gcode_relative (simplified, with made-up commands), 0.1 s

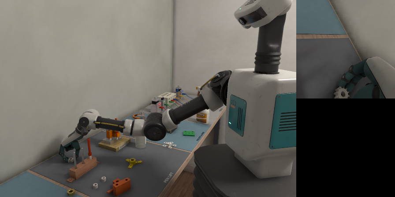R 648 -423 16, 0 0 -100, 100 0 0, 21, tips 15 29 124, 24 65 126, 6 65 125, -10 40 59, -21 39 53. Base. Camera 435 571 567, -15 -95 -26, -99 16 -1

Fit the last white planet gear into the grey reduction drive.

G91 G1 X0.0 Y0.0 Z13.2 A0.0 B0.0 C0.0 S6.5
